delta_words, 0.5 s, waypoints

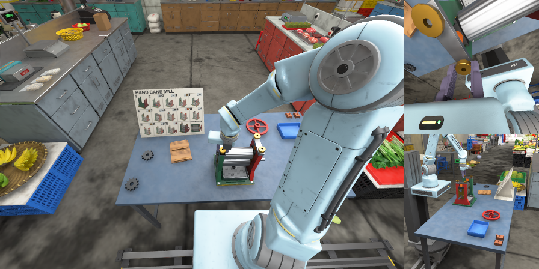R 101 529 370, 0 100 0, 98 0 -19, 27. Base. Head 0 49. Camera 779, 0 76 65, 100 0 0

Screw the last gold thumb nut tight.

R left 9 near 11 cw 60 tipleft 1 close 9 B500500500
